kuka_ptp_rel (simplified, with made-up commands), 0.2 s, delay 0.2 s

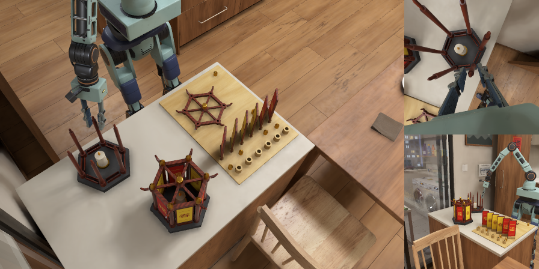R joints 56 32 1 115 -3 19 2, 323 -413 174, 14 -20 -97, -82 -58 0, 34. Torso joints 437. Base. Camera 1043 -599 1190, -37 37 -85, 66 75 4

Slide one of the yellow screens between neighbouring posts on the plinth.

PTP_REL {A1 0.18, A2 -3.37, A3 0.21, A4 -0.54, A5 0.30, A6 3.92, A7 -0.30}
